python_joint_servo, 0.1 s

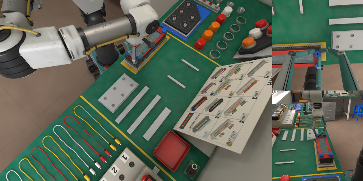R joints 107 18 -99 109 -83 82 13, 399 60 861, 0 0 -100, -22 -98 0, 19, tips 0 -16 199, 15 4 199, -11 12 199. Torso joints 254. Base. Camera 757 -139 1483, -31 17 -93, 50 87 -1
arm.servo_j([1.873, 0.313, -1.726, 1.905, -1.447, 1.423, 0.221])
arm.gripper.move(0.019)
arm.move_thumb(0.000, -0.016, 0.199)
arm.move_index(0.015, 0.004, 0.199)
arm.move_middle(-0.011, 0.012, 0.199)
torso.move(0.254)
base.move(0.000, 0.000, 0.000)

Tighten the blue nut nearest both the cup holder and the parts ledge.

arm.servo_j([1.889, 0.313, -1.741, 1.906, -1.434, 1.408, 0.682])
arm.gripper.move(0.005)
arm.move_thumb(0.000, -0.014, 0.199)
arm.move_index(0.012, 0.006, 0.199)
arm.move_middle(-0.010, 0.008, 0.199)
